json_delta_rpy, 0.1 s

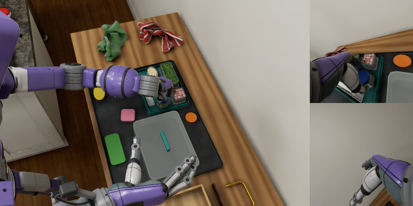R 461 -208 1378, 65 75 -13, 76 -64 7, 96, tips 15 -12 123, 21 106 124, 4 106 125, -13 107 122. L 632 187 920, 0 -1 -100, -74 -67 1, 51, tips 15 -14 125, 24 -80 126, 7 -79 126, -10 -40 66. Base. Camera 361 -394 1897, 20 49 -85, 95 -32 4

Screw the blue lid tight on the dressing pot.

{"left": {"position": {"x": -0.4, "y": 0.4, "z": 0.3}, "rotation": {"roll": 0.0, "pitch": 0.0, "yaw": 4.4}}}
